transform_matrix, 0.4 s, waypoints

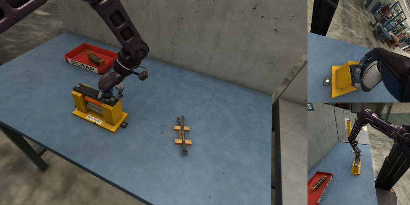R 9 -502 122, 0 0 -100, 53 85 0, 7, tips 14 25 90, 15 53 91, 5 37 57, -8 34 50, -18 35 45. Base. Camera -327 -205 573, 34 -60 -72, -84 -54 5
matrix: -0.851 0.526 0.004 0.009 0.526 0.851 -0.003 -0.502 -0.005 -0.001 -1.000 0.122; gripper: 0.007; thumb: 0.014 0.025 0.090; index: 0.015 0.053 0.091; middle: 0.005 0.037 0.057; ring: -0.008 0.034 0.050; little: -0.018 0.035 0.045
base: 0.000 0.000 0.000

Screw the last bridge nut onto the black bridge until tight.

matrix: -0.928 -0.372 -0.003 0.009 -0.372 0.928 -0.008 -0.500 0.006 -0.007 -1.000 0.121; thumb: 0.015 0.025 0.090; middle: 0.005 0.037 0.060; ring: -0.008 0.034 0.052; little: -0.018 0.035 0.046
